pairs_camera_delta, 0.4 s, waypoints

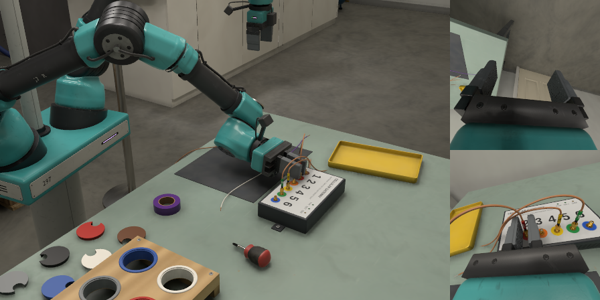R 172 43 1237, 79 37 -49, -61 38 -70, 13. L 110 -339 1659, 2 88 47, 43 -43 79, 94. Camera 684, -2 -88 -47

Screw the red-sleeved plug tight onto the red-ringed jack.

R: position x=-1 y=+1 z=-1 rotation rx=-0.2 ry=-24.6 rz=-13.1 grip=-13 | L: position x=+0 y=+0 z=+0
